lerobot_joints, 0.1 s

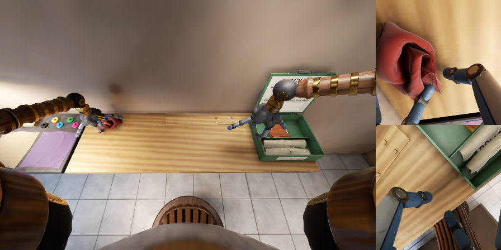R joints 66 107 -120 125 -93 55 56, 520 -367 209, 0 0 -100, -100 0 0, 39, tips 0 -29 179, 146 0 157, 0 30 179, -146 0 158. L joints 67 81 -121 76 -94 56 -136, 654 602 23, 4 2 -100, -86 -50 -5, 32, tips 0 26 179, 146 0 157, 0 -26 179, -146 0 158. Torso joints 459. Base. Head 0 56. Camera 108 1 871, 56 0 -83, 0 -100 0
{"right_j1.pos": 66.2, "right_j2.pos": 107.1, "right_j3.pos": -120.5, "right_j4.pos": 125.5, "right_j5.pos": -93.4, "right_j6.pos": 55.4, "right_j7.pos": 55.7, "right_grip.pos": 20, "right_thumb_x.pos": 0.0, "right_thumb_y.pos": -29.2, "right_thumb_z.pos": 178.6, "right_index_x.pos": 146.3, "right_index_y.pos": 0.0, "right_index_z.pos": 157.2, "right_middle_x.pos": 0.0, "right_middle_y.pos": 29.8, "right_middle_z.pos": 178.8, "right_ring_x.pos": -145.8, "right_ring_y.pos": 0.3, "right_ring_z.pos": 157.8, "left_j1.pos": 66.7, "left_j2.pos": 81.0, "left_j3.pos": -120.5, "left_j4.pos": 76.1, "left_j5.pos": -94.5, "left_j6.pos": 56.0, "left_j7.pos": -136.0, "left_grip.pos": 16, "left_thumb_x.pos": 0.0, "left_thumb_y.pos": 25.7, "left_thumb_z.pos": 178.8, "left_index_x.pos": 145.8, "left_index_y.pos": 0.0, "left_index_z.pos": 157.4, "left_middle_x.pos": 0.2, "left_middle_y.pos": -25.5, "left_middle_z.pos": 178.7, "left_ring_x.pos": -145.8, "left_ring_y.pos": 0.2, "left_ring_z.pos": 157.6, "t1.pos": 459.3, "forward.pos": 0.0, "left.pos": 0.0, "turn_left.pos": 0.0, "pan.pos": -0.1, "tilt.pos": 56.0}

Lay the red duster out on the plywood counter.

{"right_j1.pos": 66.2, "right_j2.pos": 107.1, "right_j3.pos": -120.5, "right_j4.pos": 125.5, "right_j5.pos": -93.4, "right_j6.pos": 55.4, "right_j7.pos": 55.7, "right_grip.pos": 20, "right_thumb_x.pos": 0.0, "right_thumb_y.pos": -29.3, "right_thumb_z.pos": 178.7, "right_index_x.pos": 146.7, "right_index_y.pos": 0.0, "right_index_z.pos": 157.2, "right_middle_x.pos": 0.0, "right_middle_y.pos": 29.9, "right_middle_z.pos": 178.8, "right_ring_x.pos": -145.4, "right_ring_y.pos": 0.3, "right_ring_z.pos": 158.0, "left_j1.pos": 67.0, "left_j2.pos": 81.0, "left_j3.pos": -120.6, "left_j4.pos": 76.3, "left_j5.pos": -94.7, "left_j6.pos": 55.5, "left_j7.pos": -136.5, "left_grip.pos": 15, "left_thumb_x.pos": 0.0, "left_thumb_y.pos": 23.7, "left_thumb_z.pos": 177.8, "left_index_x.pos": 145.5, "left_index_y.pos": 0.0, "left_index_z.pos": 157.6, "left_middle_x.pos": 0.2, "left_middle_y.pos": -23.5, "left_middle_z.pos": 177.7, "left_ring_x.pos": -146.8, "left_ring_y.pos": 0.2, "left_ring_z.pos": 157.4, "t1.pos": 459.3, "forward.pos": 0.1, "left.pos": 0.0, "turn_left.pos": 0.0, "pan.pos": 0.0, "tilt.pos": 56.0}
